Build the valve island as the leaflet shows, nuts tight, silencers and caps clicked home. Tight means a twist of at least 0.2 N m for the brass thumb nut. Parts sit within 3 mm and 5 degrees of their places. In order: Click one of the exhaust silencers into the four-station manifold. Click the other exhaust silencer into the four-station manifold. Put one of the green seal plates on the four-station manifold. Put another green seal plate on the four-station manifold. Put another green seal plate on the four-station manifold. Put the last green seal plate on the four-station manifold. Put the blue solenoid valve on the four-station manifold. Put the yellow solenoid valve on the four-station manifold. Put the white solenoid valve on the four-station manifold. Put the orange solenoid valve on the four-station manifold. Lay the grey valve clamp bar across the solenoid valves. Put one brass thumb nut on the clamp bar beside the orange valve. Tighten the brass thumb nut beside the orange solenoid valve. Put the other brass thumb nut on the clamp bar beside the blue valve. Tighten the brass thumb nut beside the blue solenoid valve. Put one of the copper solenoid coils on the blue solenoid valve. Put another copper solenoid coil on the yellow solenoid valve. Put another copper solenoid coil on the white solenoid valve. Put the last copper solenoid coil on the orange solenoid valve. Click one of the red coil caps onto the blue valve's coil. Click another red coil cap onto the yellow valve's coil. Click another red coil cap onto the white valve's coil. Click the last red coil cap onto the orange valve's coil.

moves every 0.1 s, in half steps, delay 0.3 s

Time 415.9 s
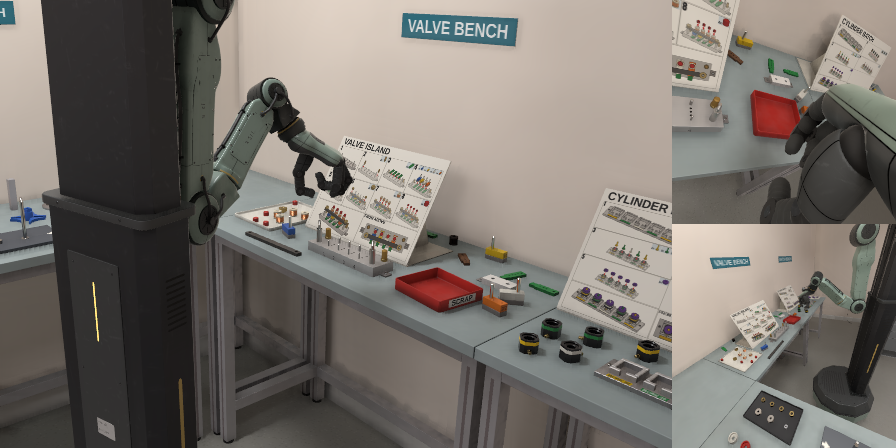C517 R489607631500600499599500511017t522531629i523582630m507552590r487549580e431597558

B504500568
B504500569
B504500570
B504500569
B504500568
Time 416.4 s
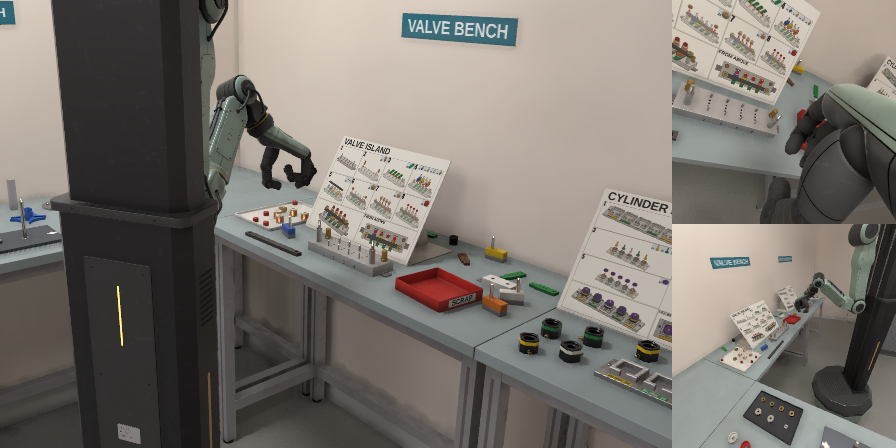C517 R468607647500600499593500536017t522531629i523582630m507552590r487549580e430597562

B503500566
B503500565
B504500562
B504500560
B503500557
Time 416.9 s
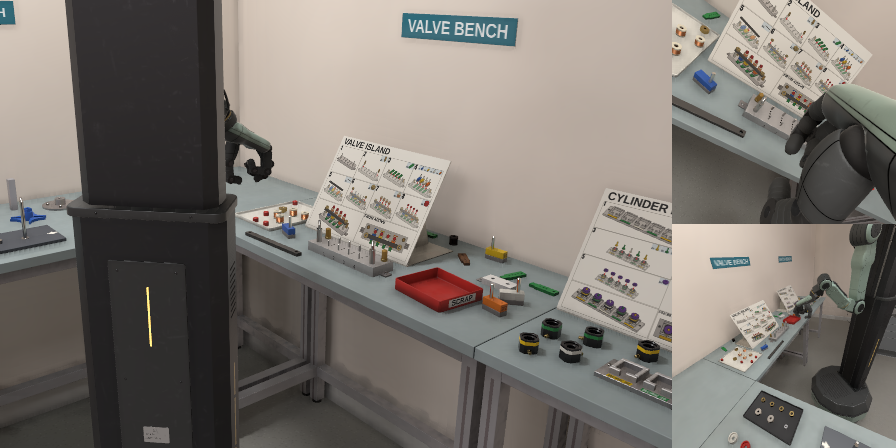C517 R443607656500600499581500559017t522531629i523582630m507552590r487549580e428597564

B503500553
B503500549
B503500545
B502500541
B502500536
